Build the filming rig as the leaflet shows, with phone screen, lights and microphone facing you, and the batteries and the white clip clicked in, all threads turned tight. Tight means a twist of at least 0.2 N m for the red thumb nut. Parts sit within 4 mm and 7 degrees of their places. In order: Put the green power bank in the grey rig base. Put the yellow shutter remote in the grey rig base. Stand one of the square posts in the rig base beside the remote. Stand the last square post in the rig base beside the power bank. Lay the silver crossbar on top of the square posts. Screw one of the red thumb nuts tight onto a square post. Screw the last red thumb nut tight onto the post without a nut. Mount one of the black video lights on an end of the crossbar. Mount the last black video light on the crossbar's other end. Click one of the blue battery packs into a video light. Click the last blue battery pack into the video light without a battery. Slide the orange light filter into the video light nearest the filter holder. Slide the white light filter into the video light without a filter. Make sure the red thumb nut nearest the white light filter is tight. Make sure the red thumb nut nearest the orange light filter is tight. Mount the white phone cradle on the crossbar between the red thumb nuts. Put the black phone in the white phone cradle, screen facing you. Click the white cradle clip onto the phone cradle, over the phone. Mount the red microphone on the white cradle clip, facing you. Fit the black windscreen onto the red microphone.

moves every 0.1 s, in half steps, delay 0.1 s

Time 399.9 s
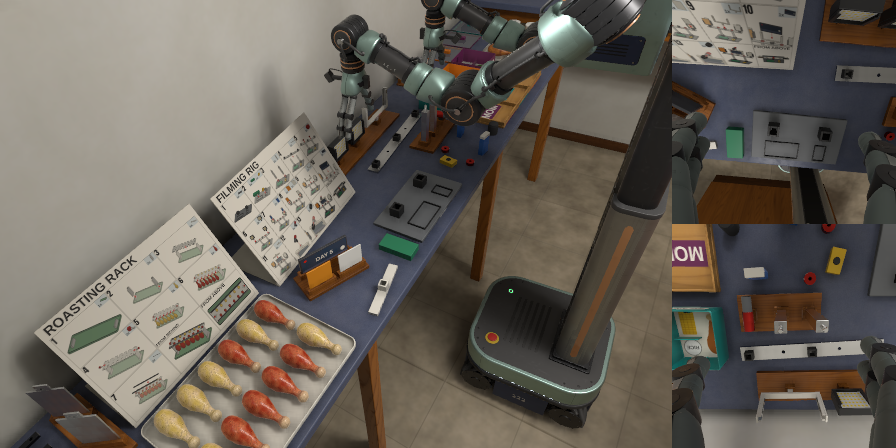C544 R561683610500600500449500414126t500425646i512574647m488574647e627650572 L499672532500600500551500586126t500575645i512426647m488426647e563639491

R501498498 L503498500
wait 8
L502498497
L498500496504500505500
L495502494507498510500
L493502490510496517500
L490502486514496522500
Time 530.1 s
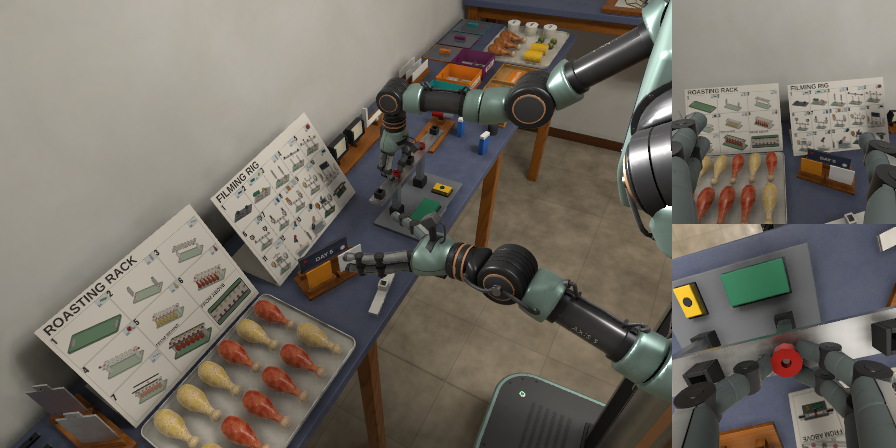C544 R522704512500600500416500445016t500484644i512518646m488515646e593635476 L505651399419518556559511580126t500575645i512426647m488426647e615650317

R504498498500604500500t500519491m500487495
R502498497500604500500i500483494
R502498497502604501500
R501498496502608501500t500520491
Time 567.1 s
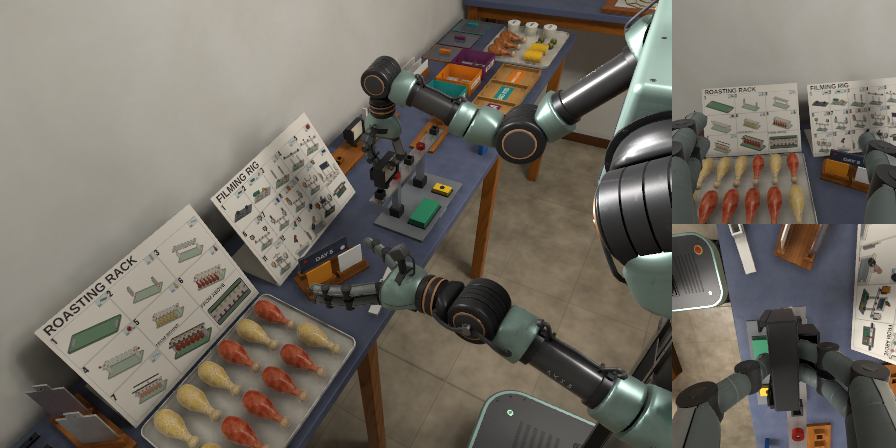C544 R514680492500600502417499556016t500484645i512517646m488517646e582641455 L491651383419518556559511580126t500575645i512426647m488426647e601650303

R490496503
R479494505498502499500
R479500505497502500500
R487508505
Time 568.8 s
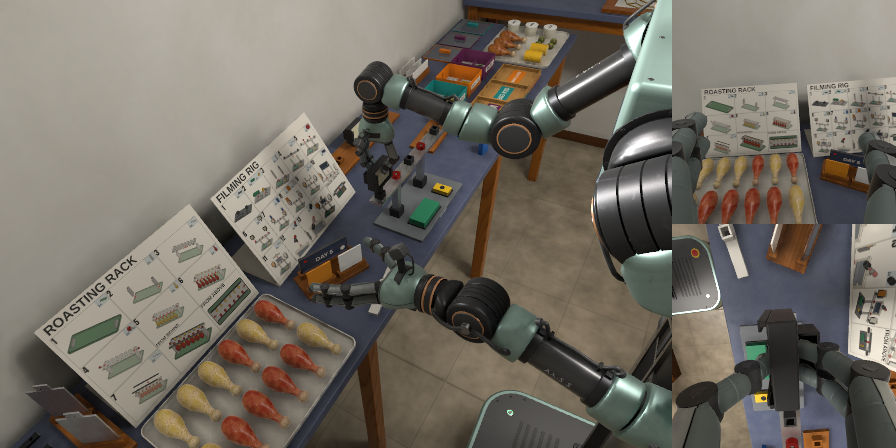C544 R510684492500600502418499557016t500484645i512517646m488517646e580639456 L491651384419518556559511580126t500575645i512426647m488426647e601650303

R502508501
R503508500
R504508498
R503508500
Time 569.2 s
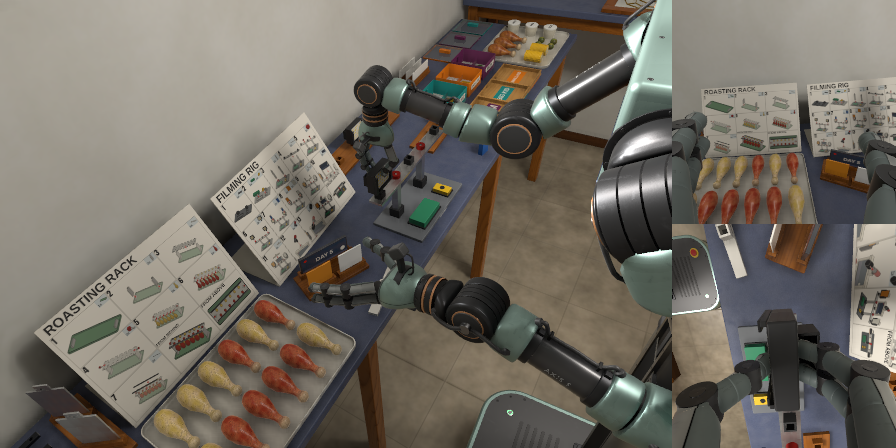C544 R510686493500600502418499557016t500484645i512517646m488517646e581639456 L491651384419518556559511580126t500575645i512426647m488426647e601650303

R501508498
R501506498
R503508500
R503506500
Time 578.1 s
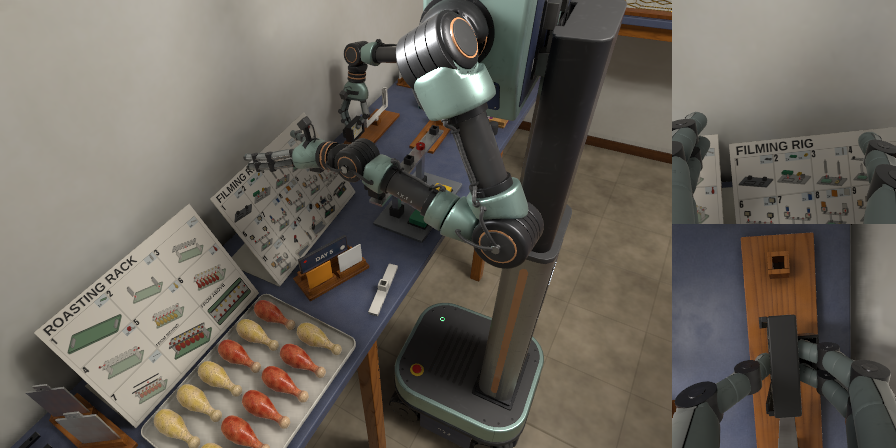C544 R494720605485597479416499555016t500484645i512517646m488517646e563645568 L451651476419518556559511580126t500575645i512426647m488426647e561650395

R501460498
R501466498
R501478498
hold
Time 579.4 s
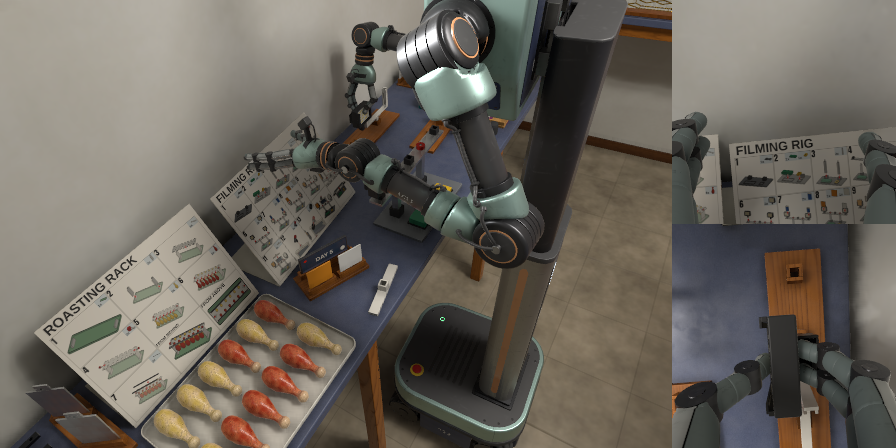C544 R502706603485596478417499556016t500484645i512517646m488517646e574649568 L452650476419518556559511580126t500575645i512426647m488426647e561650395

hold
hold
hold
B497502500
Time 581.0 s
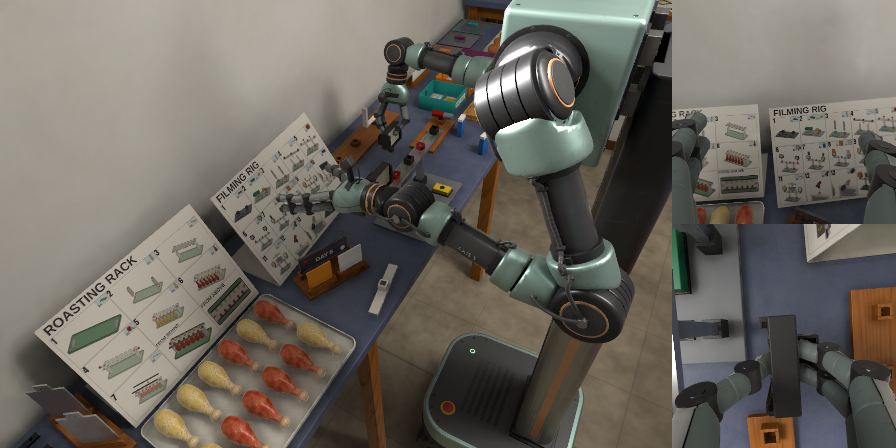C544 R523706567485596479417499556016t500484645i512517646m488517646e595649533 L473650440419518557559511580126t500575645i512426647m488426647e582650360

hold
hold
hold
hold
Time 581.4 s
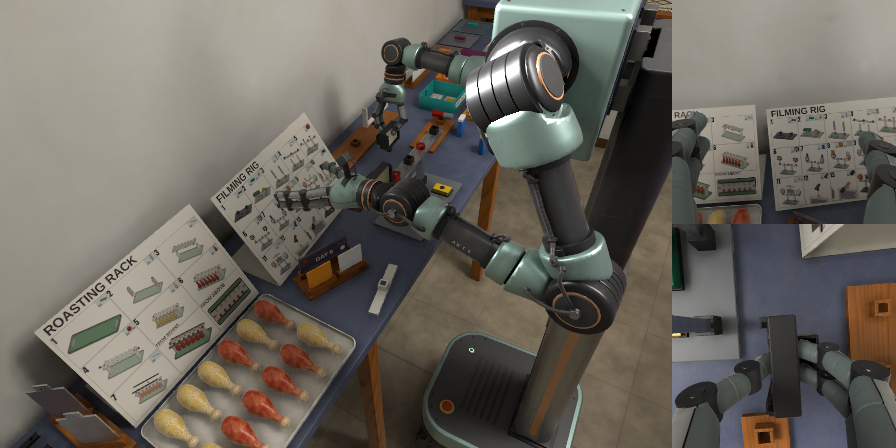C544 R522707569485596478417500556016t500484645i512517646m488517646e595649533 L472651442419518556559511580126t500575645i512426647m488426647e582649360

hold
Rm500479491
hold
R508492499
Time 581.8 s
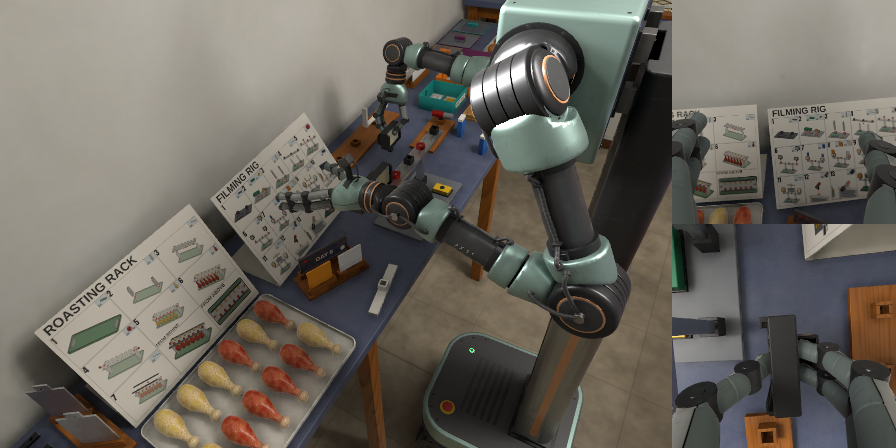C544 R522707568485596478417500556016t500484645i512517646m488517646e594649533 L472651442419518556559511580126t500575645i512426647m488426647e582650360

R528474495
R549456493
R567440491502500501500
R576430490500502503500
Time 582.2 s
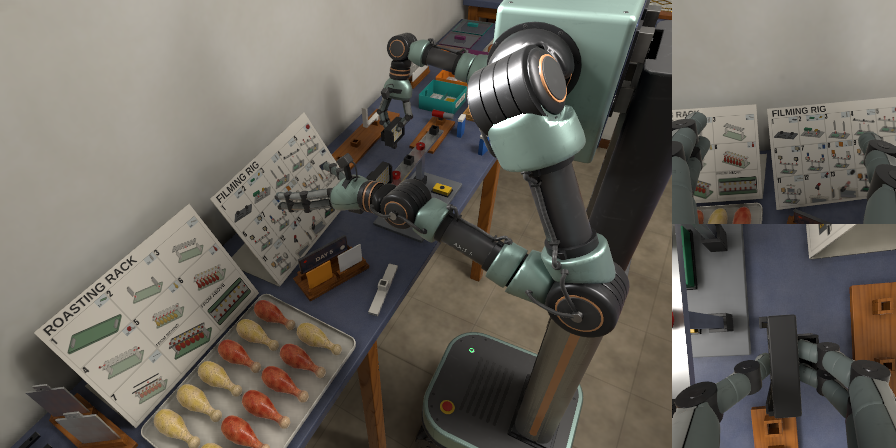C544 R529700568485596479417499556016t500484645i512517646m488517646e605651535 L472651441419518556559511580126t500575645i512426647m488426647e582650360

R580428488
R578430484
R574436482500500500500
R567452481
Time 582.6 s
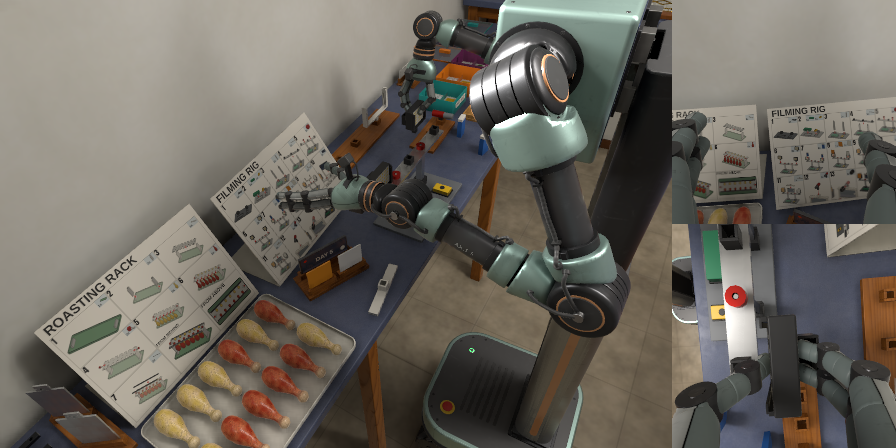C544 R545686565483596479418498556016t500484645i512517646m488517646e627645543 L472650442419518556559511580126t500575645i512426647m488426647e582650360

R554476482501500498500
R538496485
R520500492
hold
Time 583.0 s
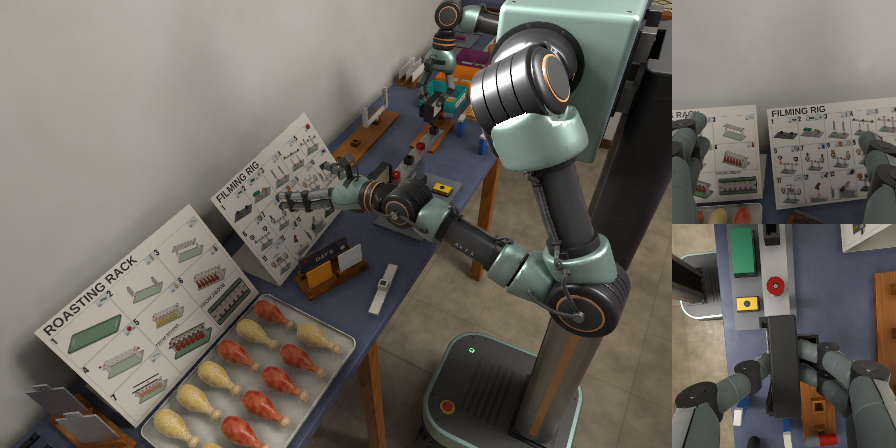C544 R556682562484597480418498557016t500484645i512517646m488517646e639637547 L472650442419518556559511580126t500575645i512426647m488426647e582650360

hold
hold
hold
R501498498
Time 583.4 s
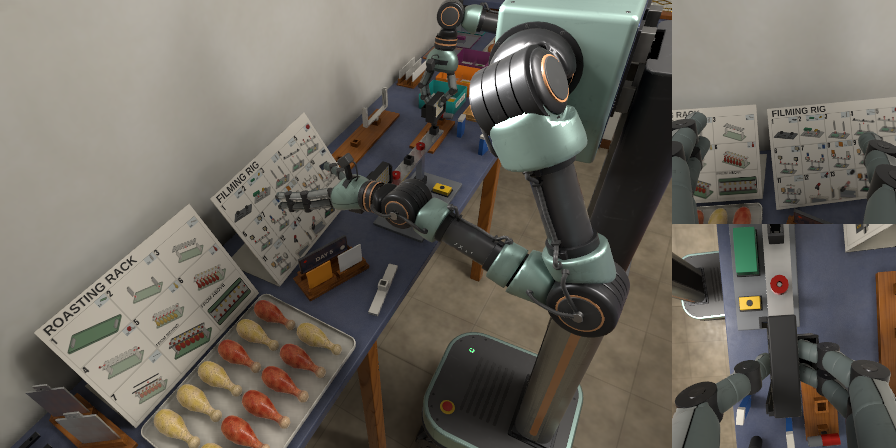C544 R556682562484597480418498557016t500484645i512517646m488517646e639637548 L472651442419518556559511580126t500575645i512426647m488426647e582650360

R501500496501502498500
R501502496
R501506496
R501508496
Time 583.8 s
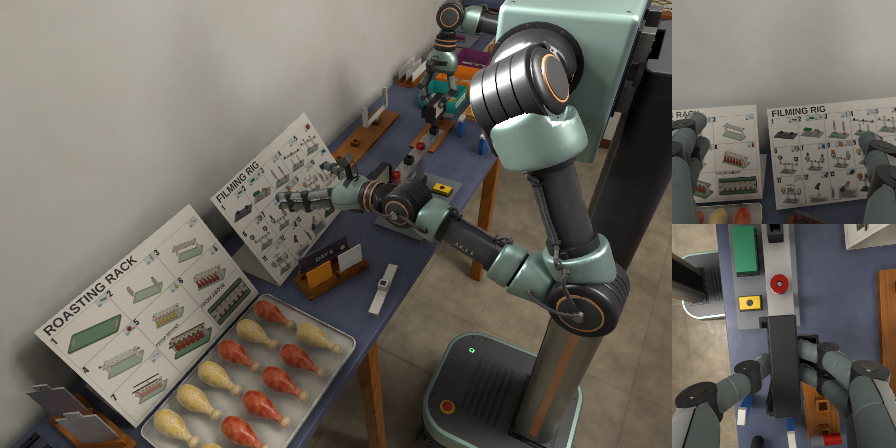C544 R556683562485597481418498557016t500484645i512517646m488517646e639639546 L472651442419518556559511580126t500575645i512426647m488426647e582650360

R501508496
R501508498
R501508498
R501508498
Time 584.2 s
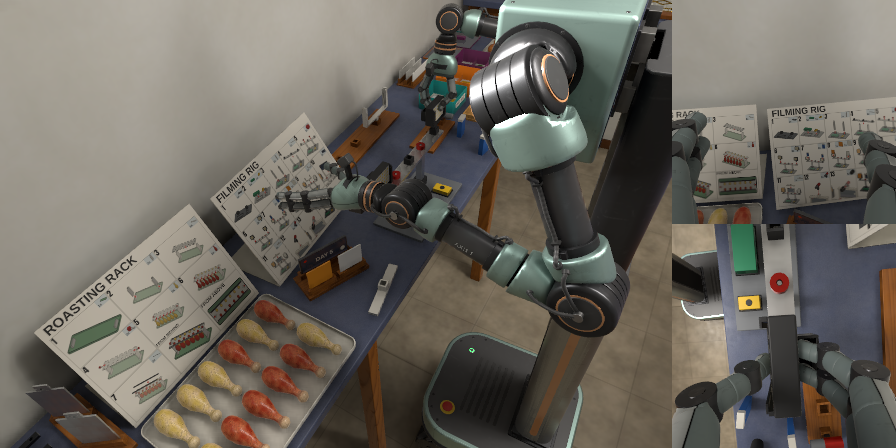C544 R556685562485597481418498557016t500484645i512517646m488517646e638640545 L472651442419518556559511580126t500575645i512426647m488426647e582650360

R501508498
R501508498
R502508497
R502508497
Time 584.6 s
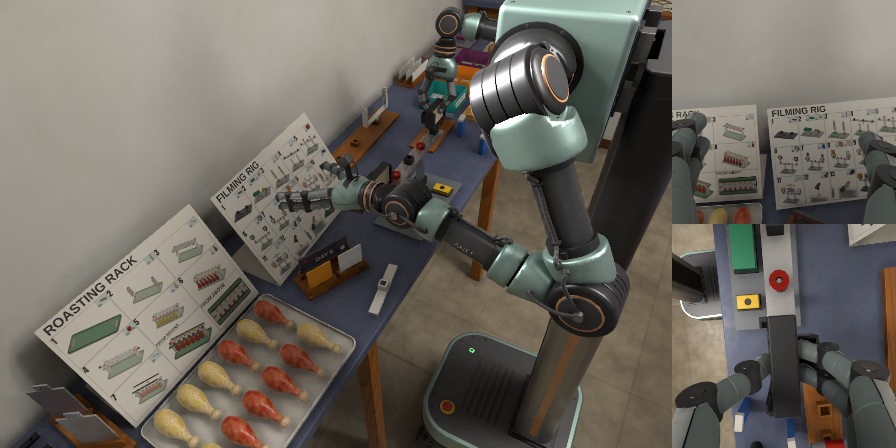C544 R556687562485597480418498557016t500484645i512517646m488517646e638641544 L472651442419518556559511580126t500575645i512426647m488426647e582650360

R501506498
R501506498
R501504498
hold
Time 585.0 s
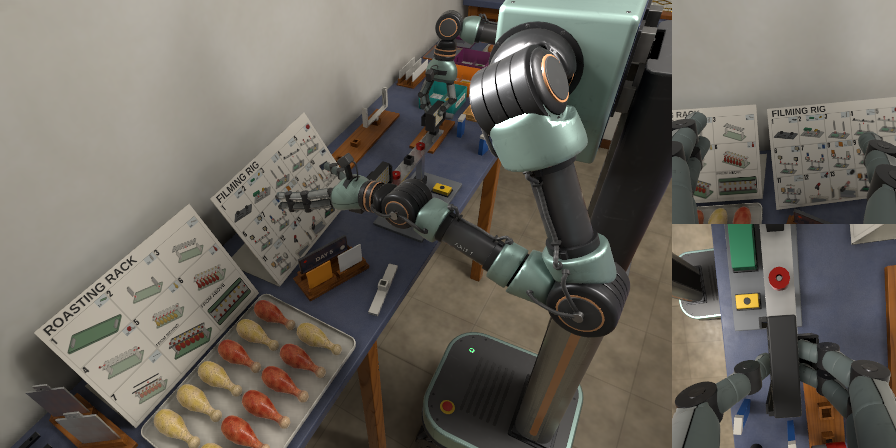C544 R556689562484597481418498557016t500484645i512517646m488517646e638642543 L472651442419518556559511580126t500575645i512426647m488426647e582650360

hold
Rt500516493i500486495m500486495
R501498498t500504499i500497499m500497499
Rt500499500i500501500m500501500
Rt500498500i500502500m500502500
Rt500497500i500503500m500503500
R501496498t500497500i500504500m500504500
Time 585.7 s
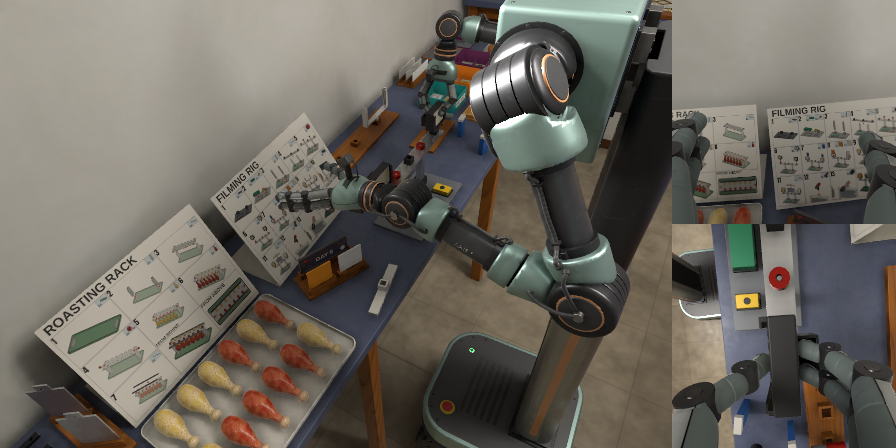C544 R556689562485597481418498557022t500481645i512519646m488519646e638642543 L472651442419518556559511580126t500575645i512426647m488426647e582650360

R501482498t500497500m500503500
R505464503m500501500
R520458524501504498500
R535466544501506496500t500499500
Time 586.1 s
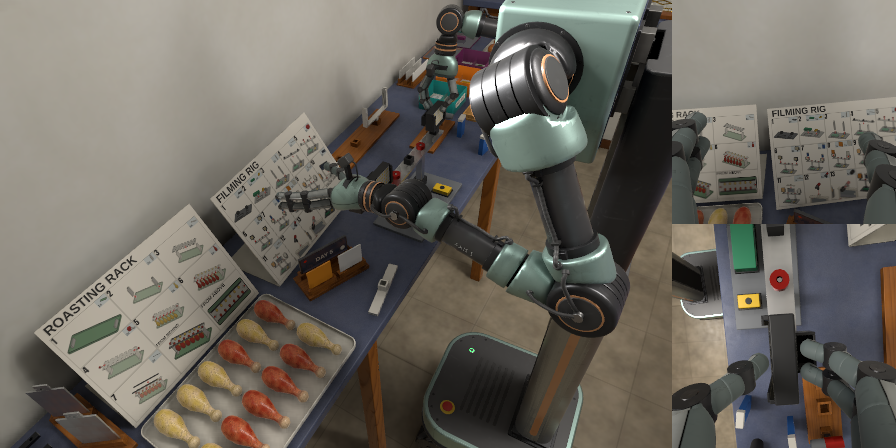C544 R557683564485597481419499558027t500478645i512522646m488522646e641636548 L472651441419518556559511580126t500575645i512426647m488426647e582650360

R556492556499508494500m500501500
R570518560498508496500t500499500
R577546547498508499500
R574564530500508500500
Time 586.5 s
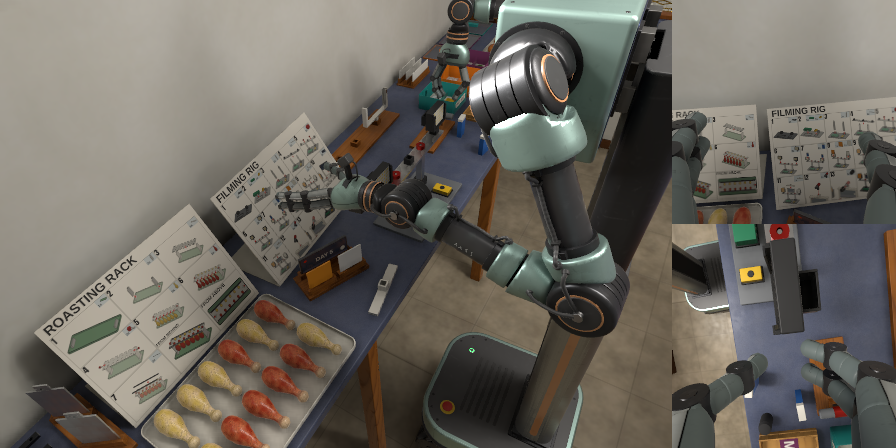C544 R571687576486597481422502563028t500477645i512522646m488523646e651619556 L472651442419518556559511580126t500575645i512426647m488426647e582650360

R573574518500506500500
R572576512499504502500
R572576509500504503500
R570576508500504503500
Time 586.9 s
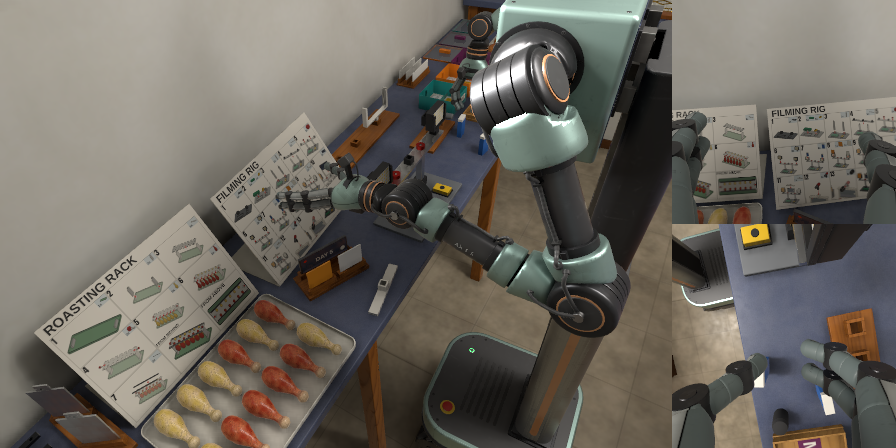C544 R586703580485597481425501566029t500477645i512522646m488523646e658613555 L472651442419518556559511580126t500575645i512426647m488426647e582650360

R567570506500504503500
R560564506
R545550502500504500500
R529536501
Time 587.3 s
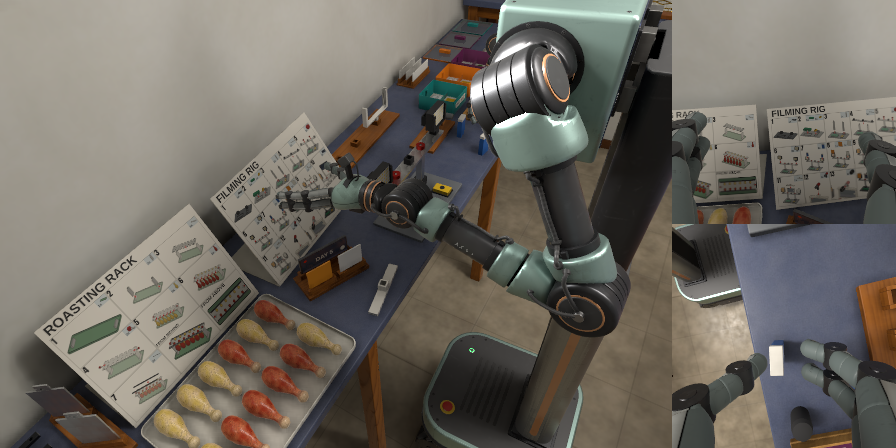C544 R599717581483597481427500568029t500477645i512522646m488523646e661618550 L472650442419518556559511580126t500575645i512426647m488426647e582650360

R514520500
hold
R500498497
hold
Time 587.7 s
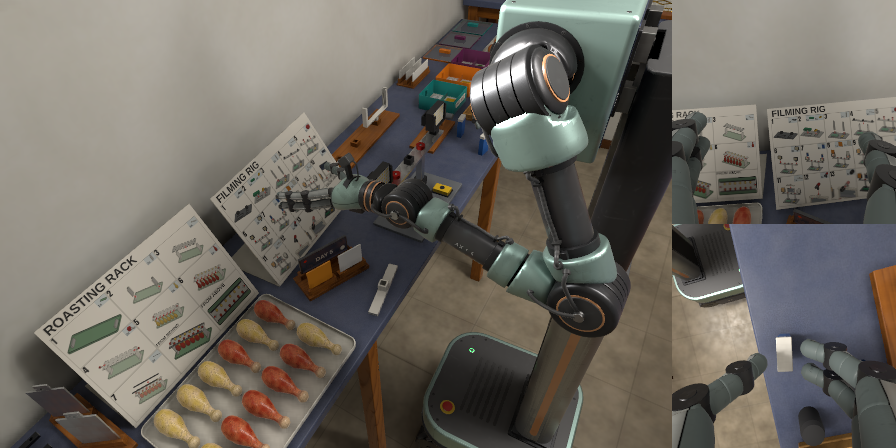C544 R601720582483597481427500568029t500477645i512522646m488523646e661620548 L472650442419518556559511580126t500575645i512426647m488426647e582650360

hold
hold
R500496497
R498496496
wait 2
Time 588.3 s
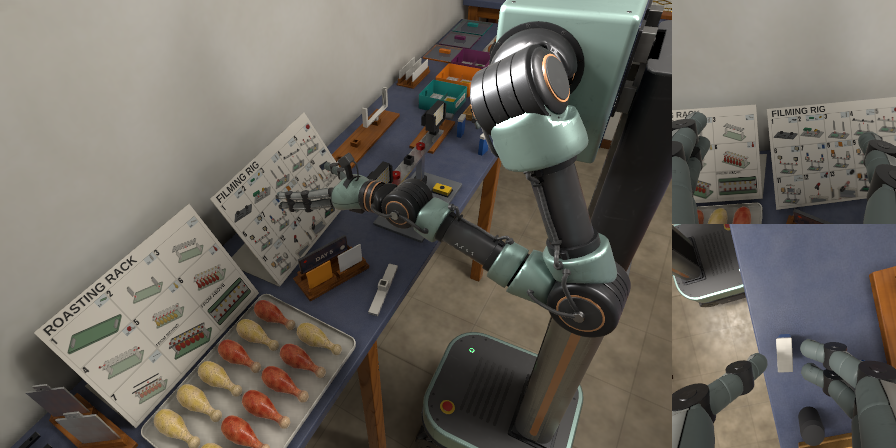C544 R600720581483597481427500568029t500477645i512522646m488523646e661620549 L472650442419518556559511580126t500575645i512426647m488426647e582650360

hold
R500516500
R500534500500500503500t500503500i500496500m500496500
R498536499t500511500i500489500m500489500
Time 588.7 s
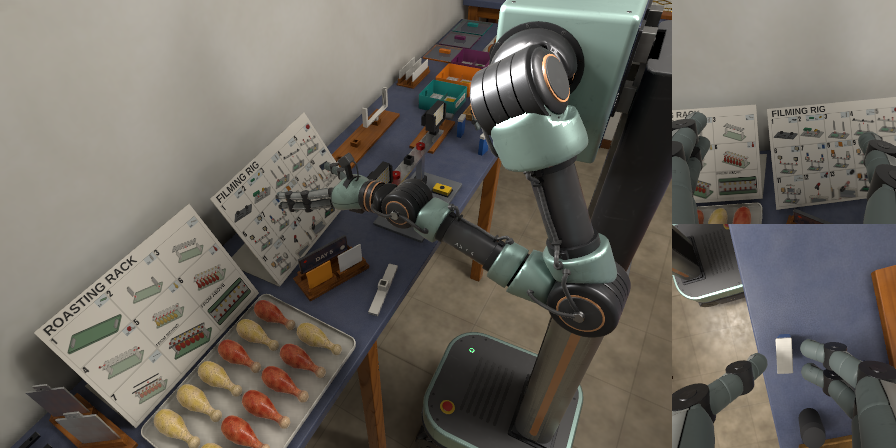C544 R600724581482597481427500568027t500477645i512522646m488522646e660625546 L472651442419518556559511580126t500575645i512426647m488426647e582650360

R500526497t500508500i500492500m500492500
R500514497t500510497i500492498m500492498
Rt500523488i500481492m500482492
Rt500535477i500471484m500472485
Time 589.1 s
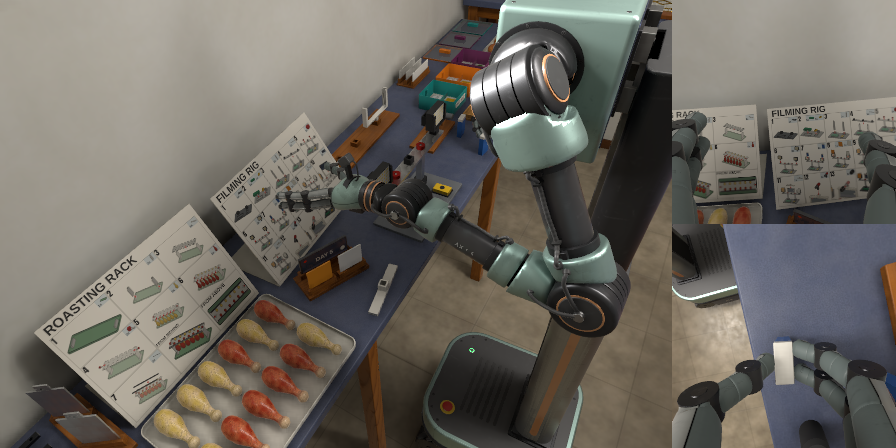C544 R600727581482596481427499568011t500486644i512514646m488514646e658629544 L472650442419518556559511580126t500575645i512426647m488426647e582650360

Rt500536475i500469483m500470484
hold
Ri500469483m500470484
Rt500534477
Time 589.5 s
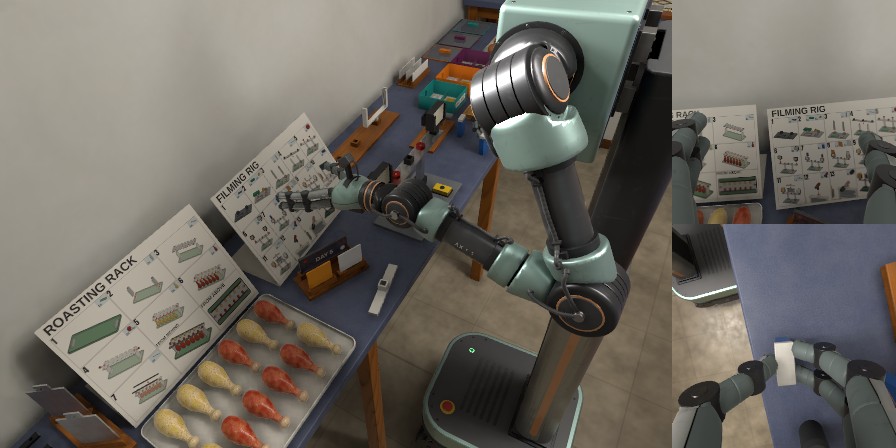C544 R600727581482596481427499568009t500488643i512514646m488514646e658629544 L472650442419518556559511580126t500575645i512426647m488426647e582650360

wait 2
R497480498
R488462496500498500500
R472446495
R456434493499498502500
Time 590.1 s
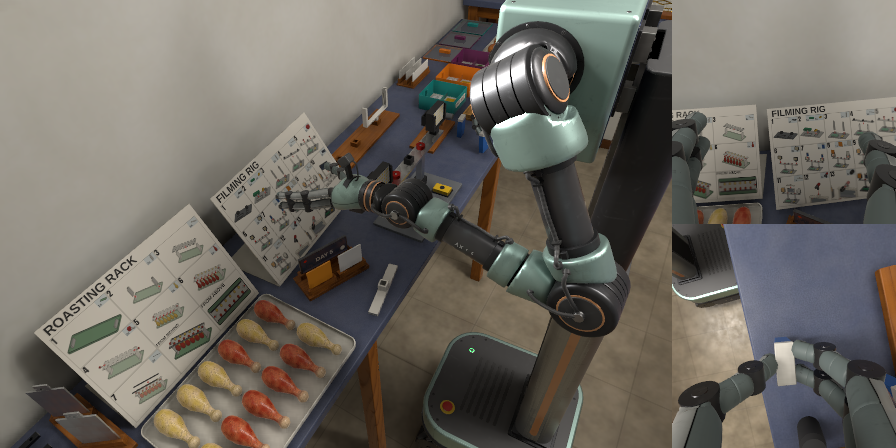C544 R599723581482597481426499568009t500488643i512514646m488514646e659624547 L472650442419518556559511580126t500575645i512426647m488426647e582650360

R445422495499498502500
R435414498498496503500
R432412503498496503500
R433416504498496503500
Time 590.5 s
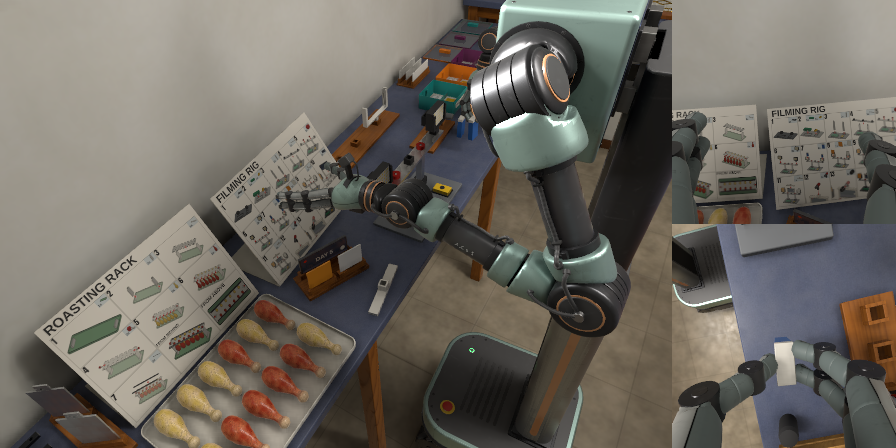C544 R586706581481596480425499566009t500488643i512514646m488514646e657616554 L472650442419518556559511580126t500575645i512426647m488426647e582650360

R434416507500496503500
R432414506500496503500
R431416500500496503500
R430418492500494503500
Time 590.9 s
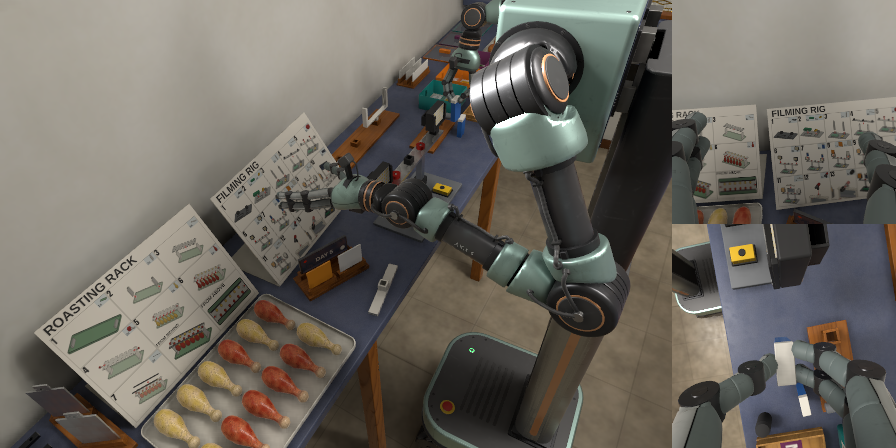C544 R572688583480596479423498564009t500488643i512514646m488514646e651617558 L472651442419518556559511580126t500575645i512426647m488426647e582650360

R429424476503494502500
R431436459504494501500
R442456440504494501500
R456474427504494501500
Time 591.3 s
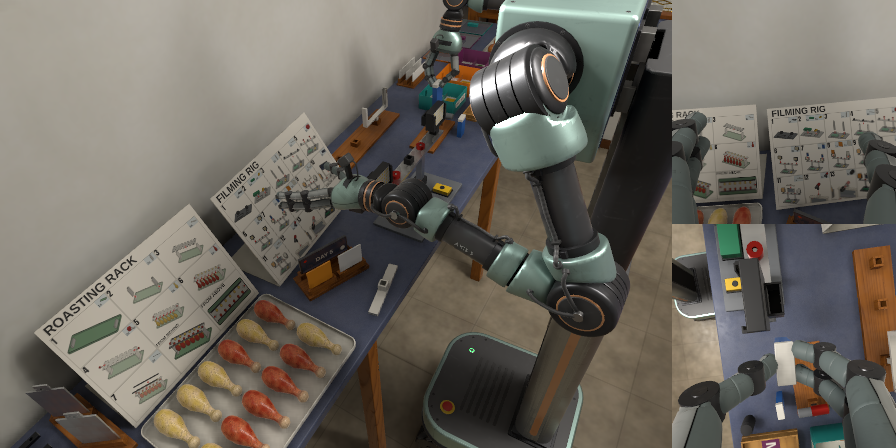C544 R557674577480596480420496560009t500488643i512514646m488514646e640628556 L472651442419518556559511580126t500575645i512426647m488426647e582650361

R473490434504496501500
R484500450503496500500
R494502474500498500500t500534478i500468482m500469483
R499500492
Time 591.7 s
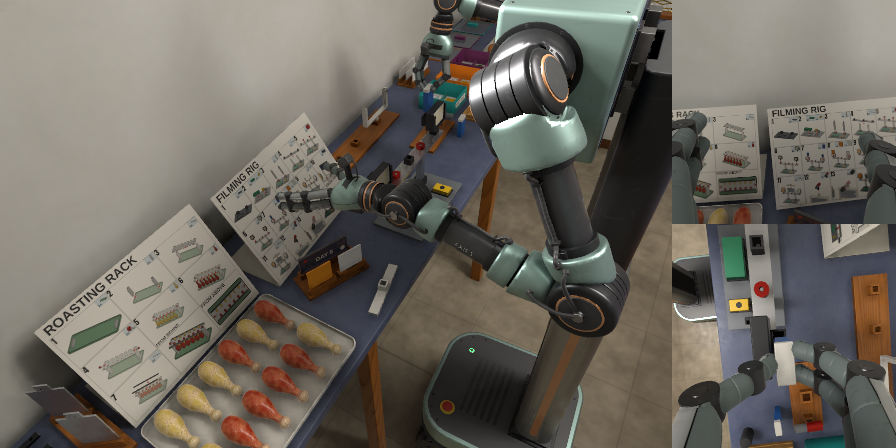C544 R551672565481596482418494557009t500488643i512514646m488514646e635636551 L472651441419518556559511580126t500575645i512426647m488426647e582650360

hold
hold
hold
hold
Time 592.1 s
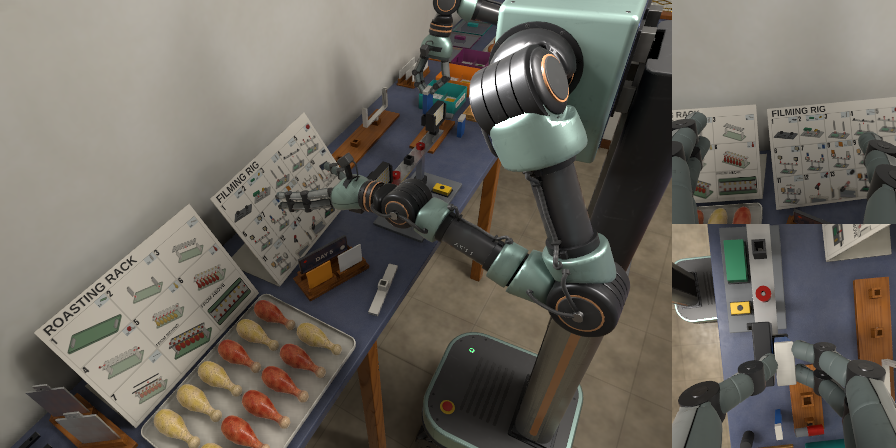C544 R551673565480596482418494558009t500488643i512514646m488514646e636636551 L472651442419518556559511580126t500575645i512426647m488426647e582650360

R503498495
hold
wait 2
R503500500
R504502498500500503500
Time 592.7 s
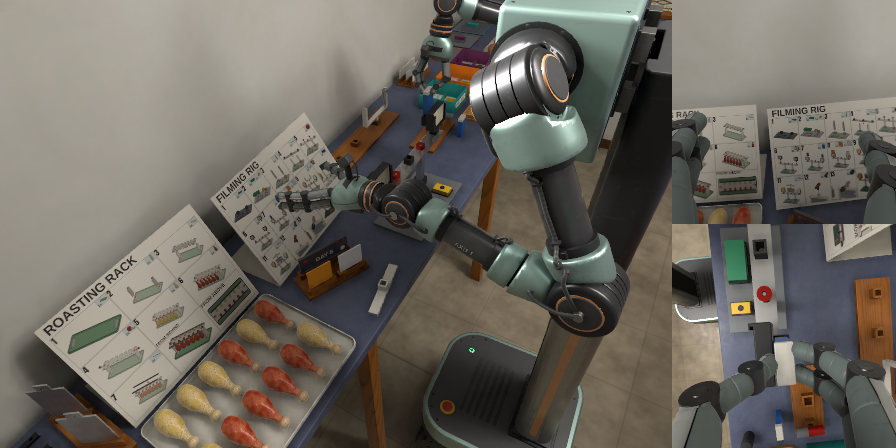C544 R551673564480596482418494558009t500488643i512514646m488514646e636635551 L472651442419518556559511580126t500575645i512426647m488426647e582650360

R504504498
R504506498
R503510500
R500510500498500499500
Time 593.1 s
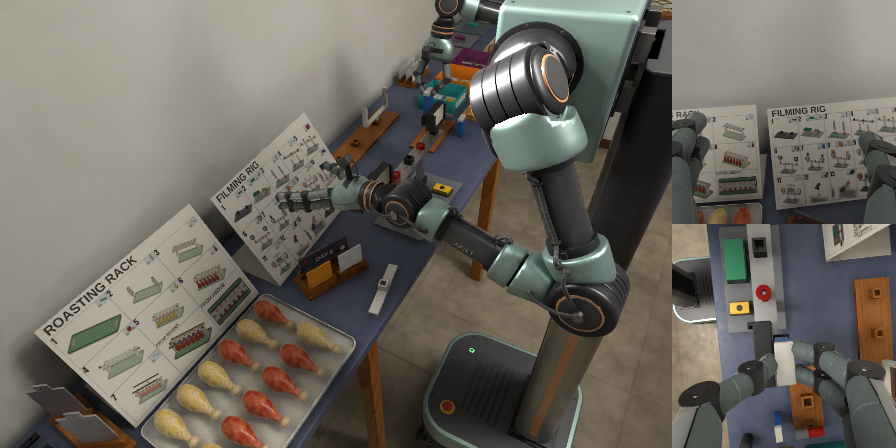C544 R552674565479596482418493558009t500488643i512514646m488514646e638635551 L472651442419518556559511580126t500575645i512426647m488426647e582650360

R498508499
R498506499498500496500
R498506499498500496500
R497506500498500496500
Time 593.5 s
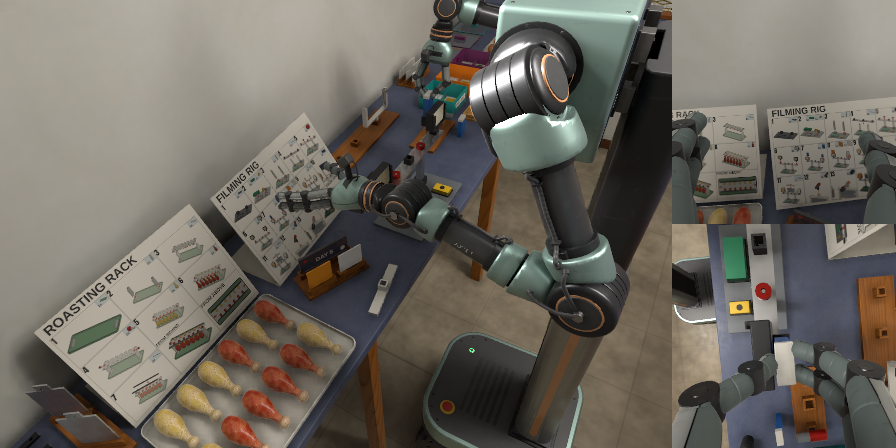C544 R551677565481596480418496558009t500488643i512514646m488514646e635638549 L472651442419518556559511580126t500575645i512426647m488426647e582650360

R499506502
R500508500
R503510500t500533479
R503496500
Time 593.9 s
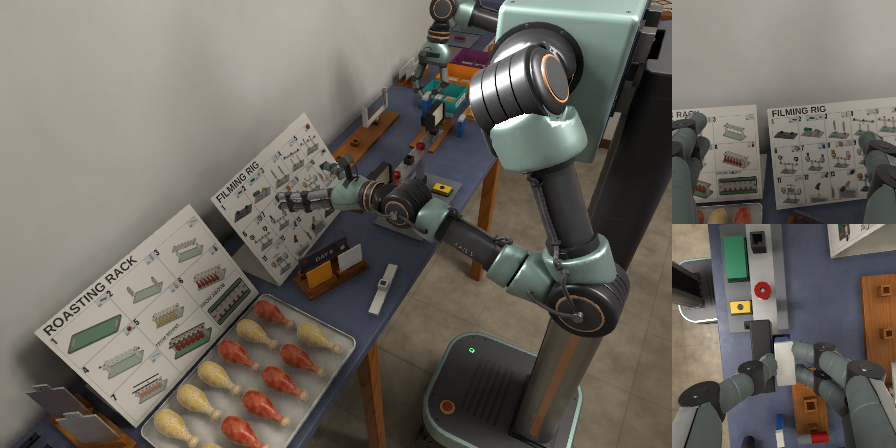C544 R551678565482596479418497558009t500488643i512514646m488514645e633639548 L472651441419518556559511580126t500575645i512426647m488426647e582650360

hold
R501498498
hold
hold
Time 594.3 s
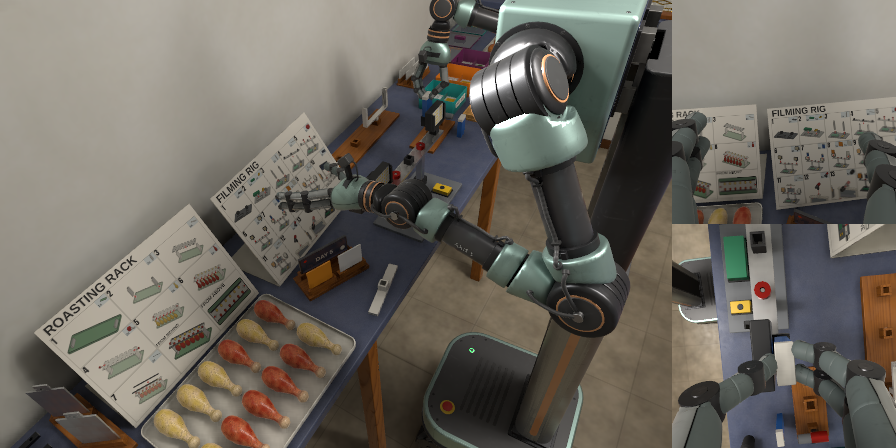C544 R551677566482596479418497558009t500488643i512514646m488514646e633639548 L472651442419518556559511580126t500575645i512426647m488426647e582650360

hold
hold
R503506500498500499500
R503512500
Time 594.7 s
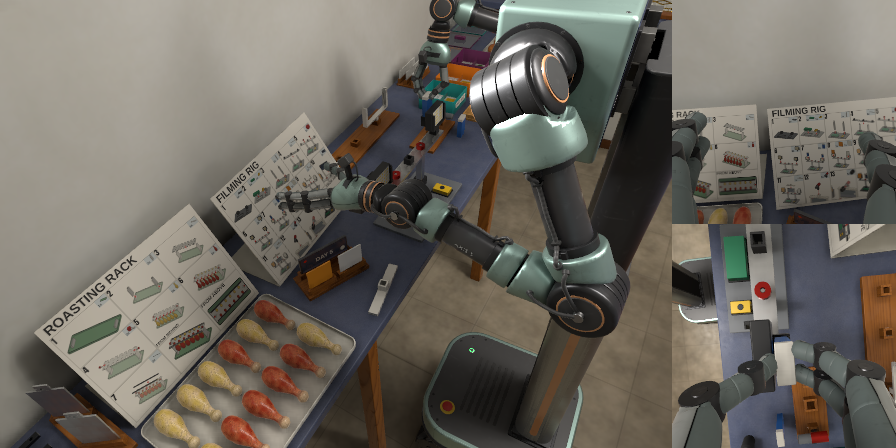C544 R551678566482596479418498558009t500488643i512514646m488514645e633639548 L472651441419518556559511580126t500575645i512426647m488426647e582650360

R503514500498500499500
R506518499497500500500
R504514501
R506516502498500499500
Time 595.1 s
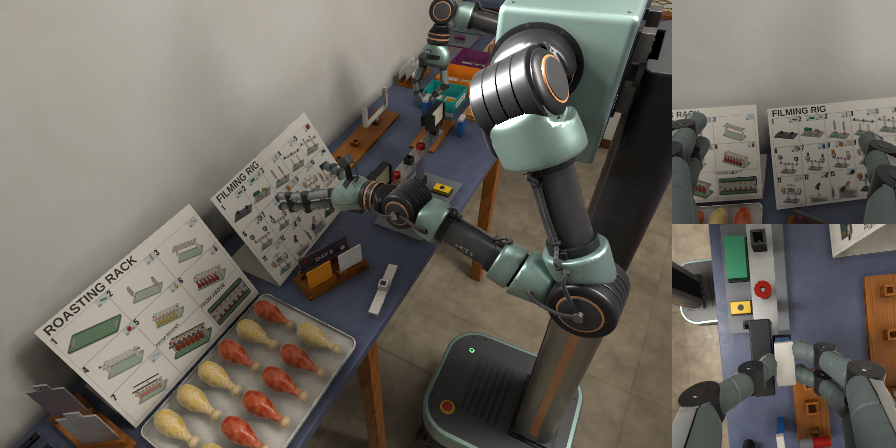C544 R551680566482596478418498558009t500488643i512514646m488514645e633639548 L472651441419518556559511580126t500575645i512426647m488426647e582650360

R504518501
R504520501496500499500
R504522501t500535476i500470483m500470484
R506522499
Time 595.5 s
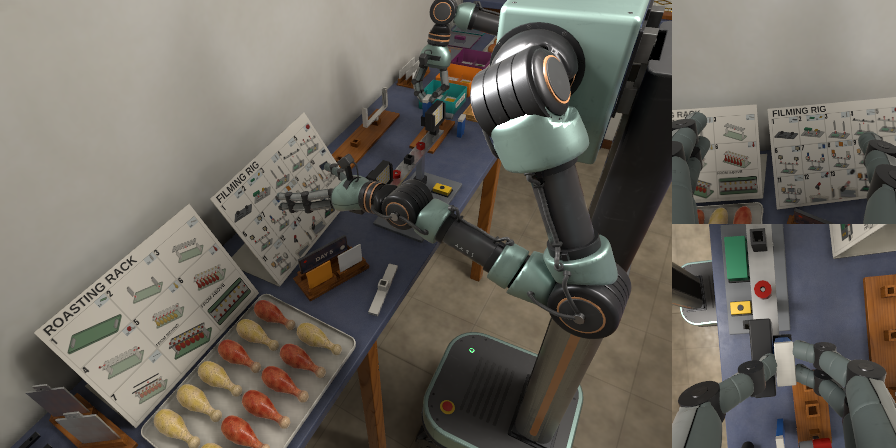C544 R551681566481595476418498557009t500488643i512514646m488514645e633639548 L472650441419518556559511580126t500575645i512426647m488426647e582650360

R506522499
R504520498
R504518498
R504516498
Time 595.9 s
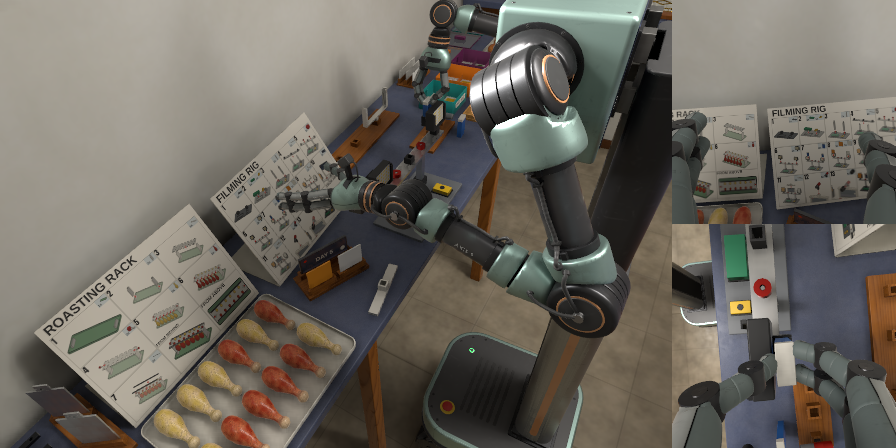C544 R551683566482595476418499557009t500488643i512514646m488514645e633640547 L472651441419518556559511580126t500575645i512426647m488426647e582650360

R502514497
R502514497
hold
hold
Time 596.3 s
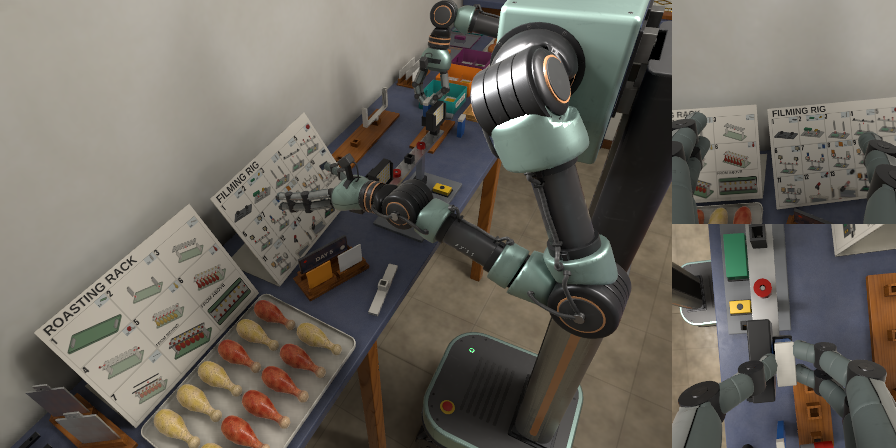C544 R551683566481595476418498557009t500488643i512514646m488514645e633640547 L472650441419518556559511580126t500575645i512426647m488426647e582650360

R500502497501500498500
R499504494502502497500
R499502492
R500498493501502498500
R499496492501500498500
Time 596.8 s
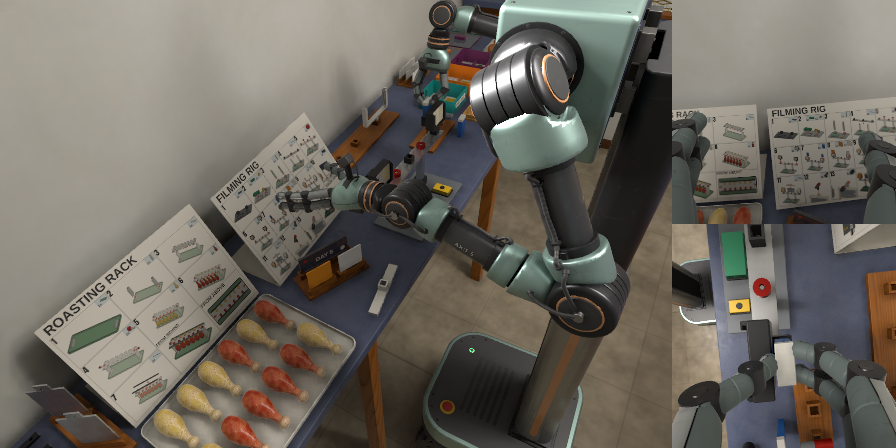C544 R551682566482596478419499558009t500488643i512514646m488514645e632641547 L472651442419518556559511580126t500575645i512426647m488426647e582650360

R499496494501500498500
hold
hold
hold
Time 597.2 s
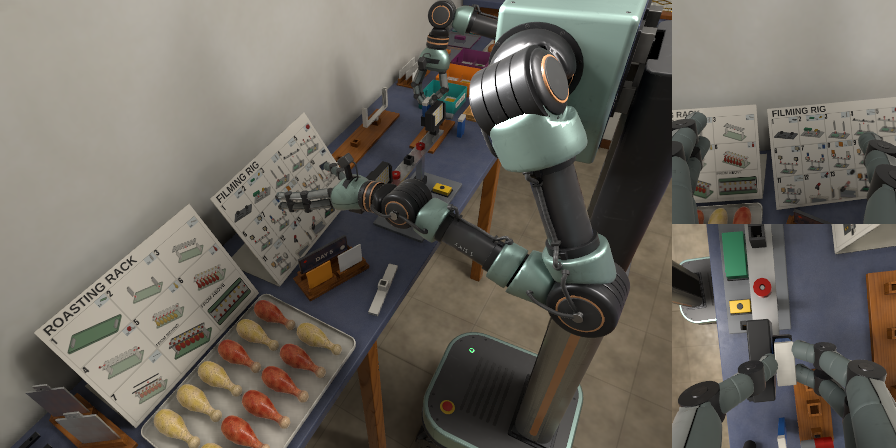C544 R551682565483596479419499558009t500488643i512514646m488514646e632641546 L472650442419518556559511580126t500575645i512426647m488426647e582650360

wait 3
Rt500519490i500484493m500484493
Rt500501500i500499500m500499500
Rt500499500i500501500m500501500
Rt500498500i500502500m500502500
Rt500498500i500502500m500502500
R501500498m500502500
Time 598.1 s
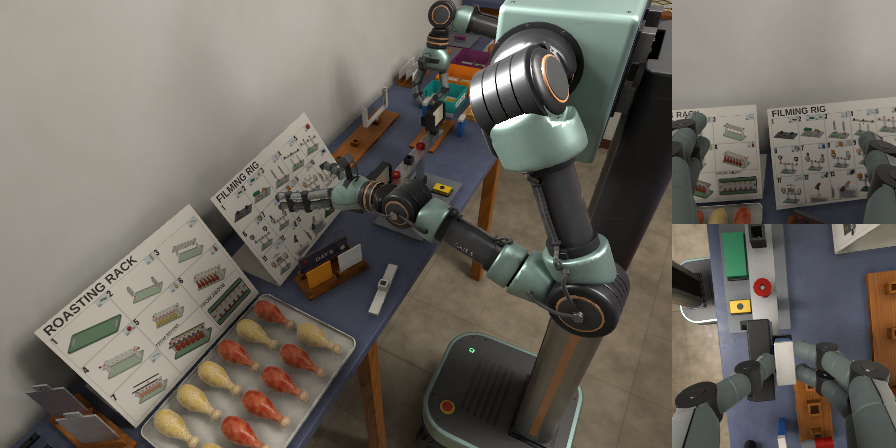C544 R551682565483596478419499558015t500484644i512516646m488517646e632641546 L472651442419518556559511580126t500575645i512426647m488426647e582650360

Ri500501500
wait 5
R503490500
R503472502503500500500
R513470519
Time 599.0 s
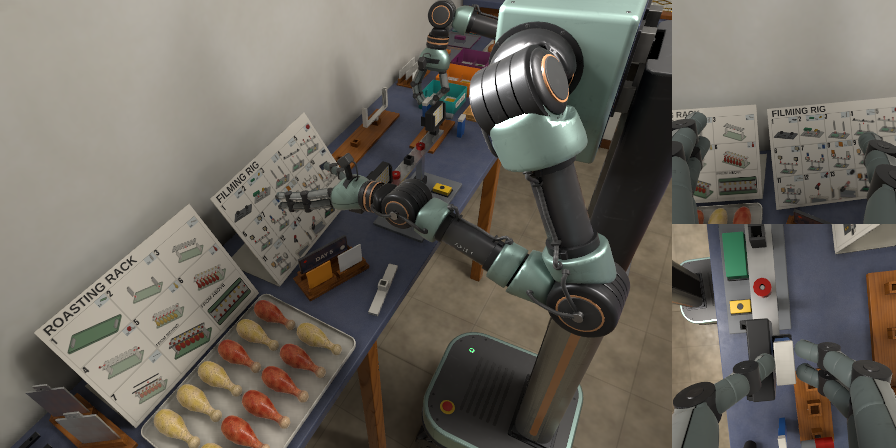C544 R551681566483596479419499558017t500484644i512517646m488518646e632640547 L472651442419518556559511580126t500575645i512426647m488426647e582650360

R530486544503500500500t500499500i500502500
R549510566506498499500t500495501i500504500m500503500
R559528576510498497500t500494501i500504500m500504500
R561544573511496495500t500495501i500503500
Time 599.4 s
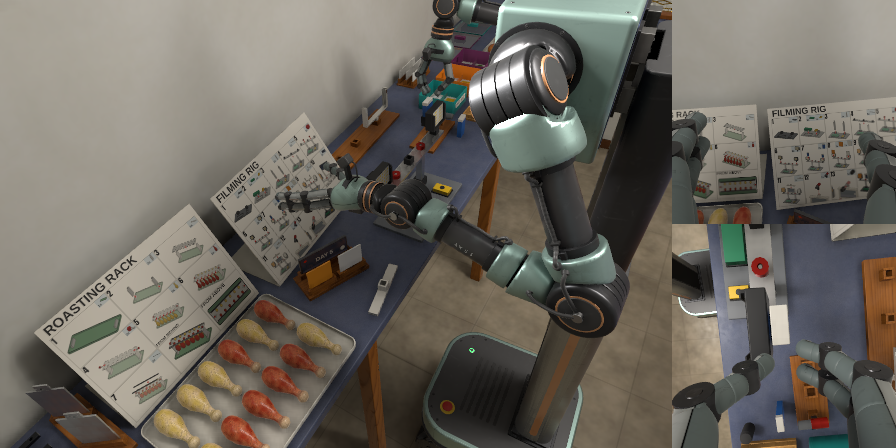C544 R558680577484597482418498557021t500481644i512520646m488519646e640631554 L472651442419518556559511580126t500575645i512426647m488426647e582650360

R561560566512496494500t500497501
R557572555512496494500
R555580551513496492500
R551582549511494491500t500499500i500501500
